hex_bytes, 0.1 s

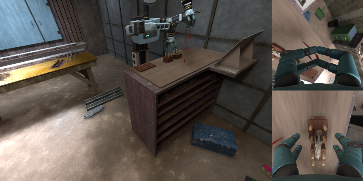R 302 404 1240, 0 100 0, -55 0 84, 89, tips 18 -53 131, 19 53 131, -19 53 131, -19 -53 131. L 435 194 1125, 11 87 -49, -15 -47 -87, 0, tips 19 3 110, 19 -6 110, -19 -5 109, -19 5 109. Base. Camera 1403, -5 57 82, 100 8 0

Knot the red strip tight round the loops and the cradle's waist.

7FE80688F80080080032E800800800800800800800800800800800800800800800800800800FFF800800800800800800800800800800800800800800800
